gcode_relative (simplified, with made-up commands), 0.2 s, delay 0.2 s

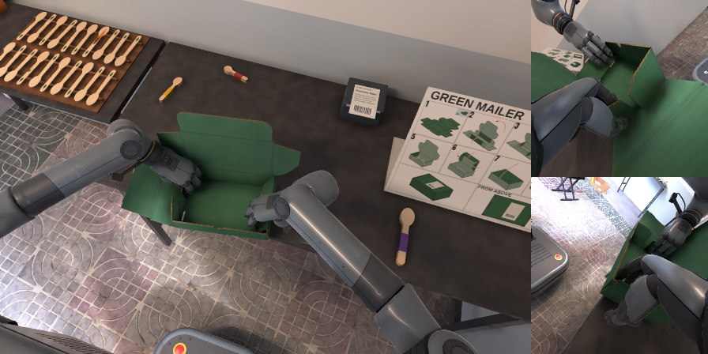R 503 -102 829, 1 -10 -99, -12 99 -10, 59, tips 17 9 124, 27 85 125, 6 85 125, -16 84 121. L 544 153 807, 12 -7 -99, 3 100 -6, 0, tips 17 -39 122, 24 -54 125, 6 -51 124, -13 -49 120. Base. Camera 210 -183 1659, 45 15 -88, 32 -95 0

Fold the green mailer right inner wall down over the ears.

T1 G91 G1 X4.2 Y3.3 Z-1.6 A0.1 B0.2 C0.4 S53.4
T1 M100 (thumb) 0.1 7.9 0.0
T1 M100 (index) -0.2 1.5 0.0
T1 M100 (ring) 0.0 1.9 0.8
